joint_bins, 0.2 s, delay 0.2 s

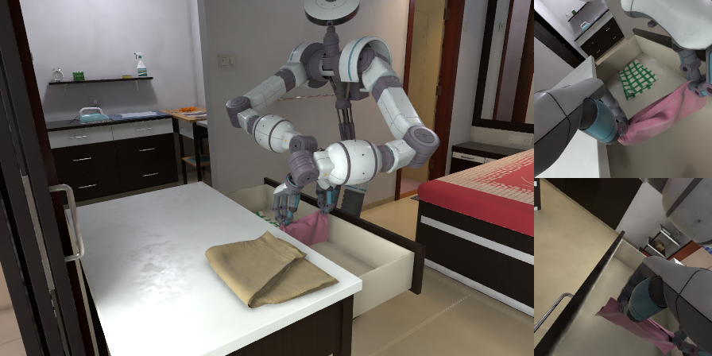R joints 79 -2 -102 92 56 -45 14, 424 386 856, 4 -1 -100, 3 100 -1, 0, tips 18 53 151, 27 67 153, 6 67 152. L joints 35 52 -26 88 91 -81 -81, 596 382 854, 5 0 -100, 3 100 0, 0, tips 20 -55 151, 27 -67 153, 6 -67 153. Torso joints 547. Base. Camera 1290 1363 1394, -51 -81 -30, -84 54 -3

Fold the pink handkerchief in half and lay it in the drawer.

118 127 136 123 124 123 119 0 128 128 128 128 128 128 128 128 128 128 127 128 123 128 129 123 0 128 128 128 128 128 128 128 128 128 128 128 128 128
